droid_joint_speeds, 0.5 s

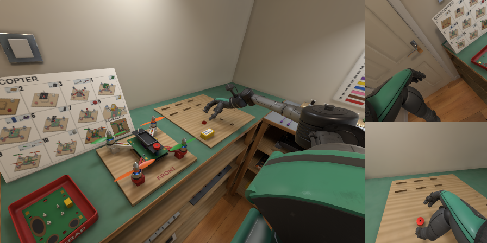R joints 92 89 -98 55 139 -42 -11, 492 -688 930, 35 43 -83, 81 -58 5, 62, tips 15 9 124, 24 85 126, 6 85 125, -10 40 66, -22 39 60. L joints 53 75 -14 130 74 -94 42, 432 286 1086, 1 0 -100, -100 1 -1, 96, tips 15 12 123, 21 -106 124, 4 -106 125, -13 -107 122, -28 -104 102. Torso joints 229. Base. Head -46 26. Camera 128 -66 1302, 56 -64 -52, -71 -70 10

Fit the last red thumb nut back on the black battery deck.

[0.11, -0.20, 0.11, -0.10, -0.63, -0.32, -0.54, 0.64, 0.000, 0.016, 0.000, 0.000, -0.018, 0.000, 0.000, -0.021, 0.000, 0.000, 0.000, 0.000, 0.000, 0.000, 0.000, 0.00, 0.00, 0.00, 0.00, 0.00, 0.00, 0.00, 0.00, 0.000, 0.000, 0.000, 0.000, 0.000, 0.000, 0.000, 0.000, 0.000, 0.000, 0.000, 0.000, 0.000, 0.000, 0.000, 0.000, 0.000, 0.000, 0.000, 0.00, 0.00]
